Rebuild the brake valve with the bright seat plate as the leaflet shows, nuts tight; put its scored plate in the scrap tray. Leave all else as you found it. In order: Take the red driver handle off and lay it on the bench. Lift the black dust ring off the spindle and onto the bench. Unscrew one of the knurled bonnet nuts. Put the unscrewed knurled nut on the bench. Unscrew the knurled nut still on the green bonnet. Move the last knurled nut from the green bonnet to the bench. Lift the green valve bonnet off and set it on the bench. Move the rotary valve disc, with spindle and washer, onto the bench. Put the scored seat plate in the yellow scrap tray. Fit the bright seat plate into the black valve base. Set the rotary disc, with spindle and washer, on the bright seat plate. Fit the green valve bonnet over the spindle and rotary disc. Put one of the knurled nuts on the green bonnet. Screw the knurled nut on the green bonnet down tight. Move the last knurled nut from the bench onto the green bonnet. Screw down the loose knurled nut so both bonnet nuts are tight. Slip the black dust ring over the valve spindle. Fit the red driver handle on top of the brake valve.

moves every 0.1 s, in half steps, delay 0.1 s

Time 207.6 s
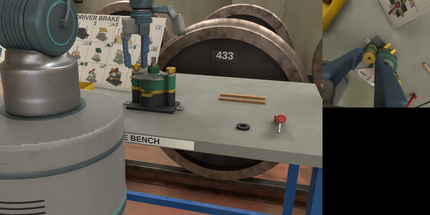C519 R484564540500600500594500534034e458430480

R485498513500374500500
R483498509500374500500
R479498506500376500500
R479496501500376500500
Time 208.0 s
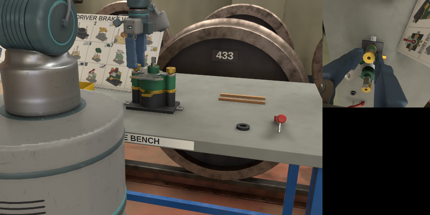C519 R481564543500600499533501594034e457431482

R479496497502376500500
R480498492502376502500
R482498488500376502500
R484498486500376500500
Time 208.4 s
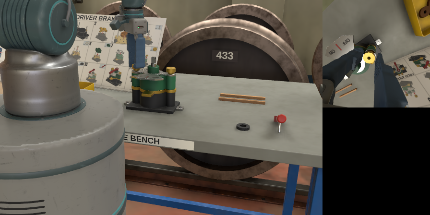C519 R478564542500600500459500591034e455430481

R486496485500376500500
R490496479500376500500
R495498478500376500500
R500498479500376500500
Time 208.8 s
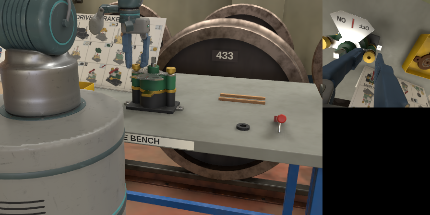C519 R475564539500600500401500516034e454429480

R503498480498376500500
R507498481498376500500
R509498482498376499500
R515498486501376498500
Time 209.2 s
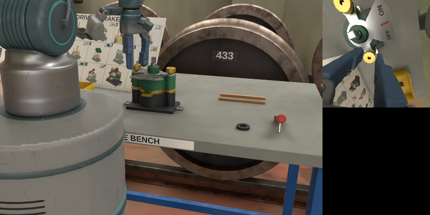C519 R476564535500600500424500435034e454427478

R516498488500376500500
R517498493499374498500
R518498498499374498500
R516498503500376498500
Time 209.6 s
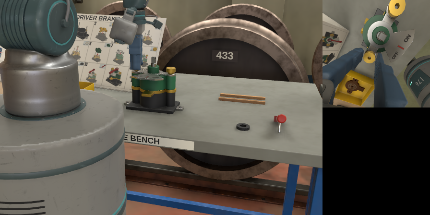C519 R479564534500600500502500400034e456427477

R515498506500380498500
R509498510501398498500
R504500509501422498482
R500500506500456500500
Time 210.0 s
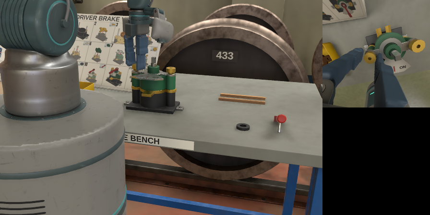C519 R482564536500600500572501430034e458428478

R498498501
hold
hold
R499496498502500499500
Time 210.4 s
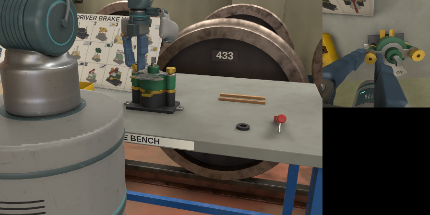C519 R482565536500600500580500440028e458429478

hold
hold
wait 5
R496496495500528500500
R495496494500558500500
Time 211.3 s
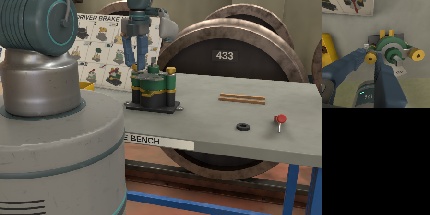C519 R482565536500600500580500440028e458429478

R491496492501590502500
R488496492501610501500
R484496495502622501500
R484496498502624501500
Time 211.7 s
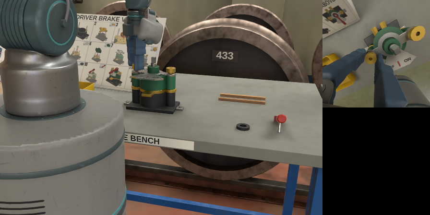C519 R481565535500600500536500407028e457428478

R484496502502624500500
R484496505502624502500
R486496508502624501500
R487496510503624501500
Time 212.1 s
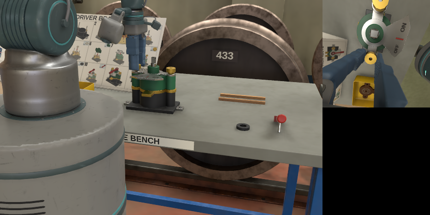C519 R478565535501600499451500413028e455428478

R492496512503624500500
R495496514503626500500
R498496514504626500500
R501496514504624499500
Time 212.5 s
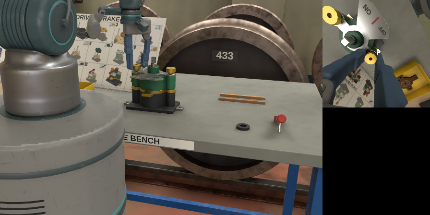C519 R476565537500600498402500482028e455429480

R505496514502624498500
R507496513502624499500
R510496511502624499500
R512496508502624499500
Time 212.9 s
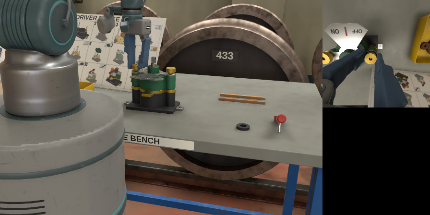C519 R477565540499600499423500564028e455430481

R515496504501624498500
R515496500501624498500
R515496497500624498500
R514496494500624498500
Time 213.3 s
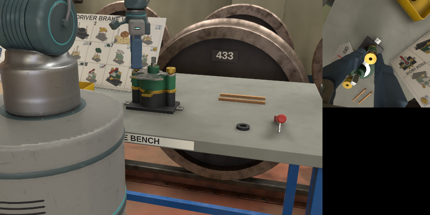C519 R479565542499600500489500599028e457430482

R512496491500624498500
R512496488499624498500
R509496485499624498500
R506496484500620500500
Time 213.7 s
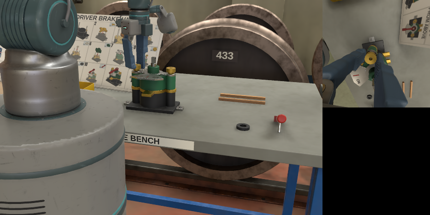C519 R482565541499600500577500564028e458430481

R503496486500602500500
R501496488498578499510
R499496492498544500506
hold
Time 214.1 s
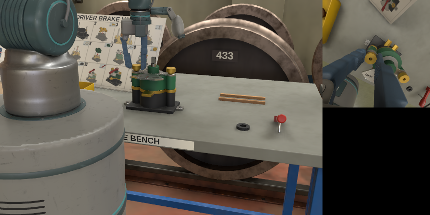C519 R483565539500600501600500503028e458429479

hold
R498498498500494500500
R500496502500474500500
R505494506500446500500
